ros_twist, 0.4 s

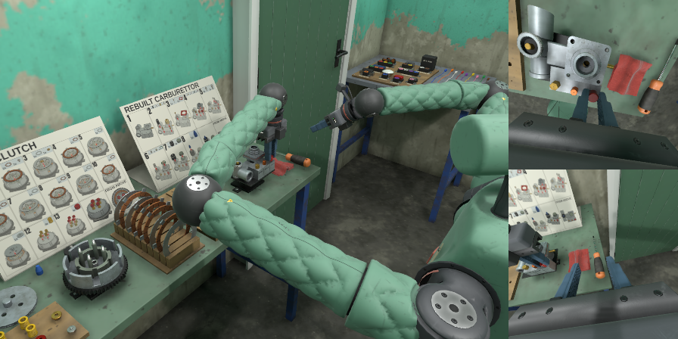R 665 -342 1017, 79 -1 -62, -1 -100 0, 48. L 749 -177 942, 0 0 -100, 0 -100 0, 17. Base. Camera 49 835 1626, 52 -68 -52, -79 -61 2

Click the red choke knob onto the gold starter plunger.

right_twist: {linear: {x: 0.000, y: 0.000, z: 0.000}, angular: {x: 0.00, y: 0.00, z: 0.00}}
right_gripper: {position: 0.048}
left_twist: {linear: {x: 0.002, y: 0.001, z: -0.013}, angular: {x: 0.00, y: 0.00, z: 0.00}}
left_gripper: {position: 0.000}
cmd_vel: {linear: {x: 0.000, y: 0.000}, angular: {z: 0.000}}
